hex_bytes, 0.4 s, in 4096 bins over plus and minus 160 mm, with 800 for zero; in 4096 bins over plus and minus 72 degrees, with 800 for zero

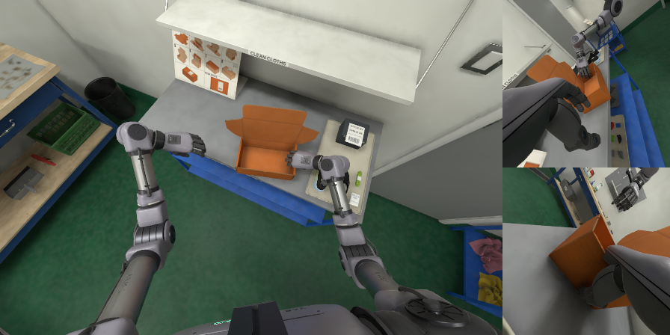R 207 764 320, -10 90 42, -98 -15 9, 6, tips 15 40 122, 22 61 124, 5 61 125, -12 62 122, -32 67 109. L -233 621 299, 17 97 15, -98 17 -4, 52, tips 15 -13 125, 24 -80 126, 5 -80 126, -14 -80 122, -35 -80 109. Base. Head -8 69. Camera 788, 0 93 36, 100 0 0

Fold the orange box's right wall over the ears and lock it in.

8536317818227F8848FFF80080080080080080080080080080080080080080080080080080080080080074B800800800800800800800800800800800800800800800800800800800800
